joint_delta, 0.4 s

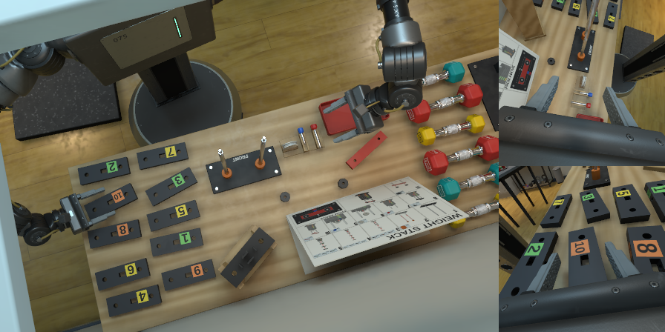R joints 78 72 -118 96 -20 52 -146, 404 -339 36, -4 91 -41, 100 4 0, 72. L joints 126 52 -126 86 -63 58 -145, 526 342 287, -10 -63 -77, -99 15 0, 72. Torso joints 695. Base. Camera 703 11 1311, -16 8 -98, 42 91 0

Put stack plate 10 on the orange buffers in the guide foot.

R470483499476524502493500 B500500500
